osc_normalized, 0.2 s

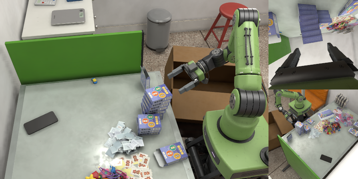R 206 -259 940, 90 23 -38, -25 97 0, 94. Camera 545 588 1836, -12 -68 -73, -99 16 1

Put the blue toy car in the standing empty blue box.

[0.044, 0.014, -0.040, 0.000, 0.000, 0.000, -1.00]
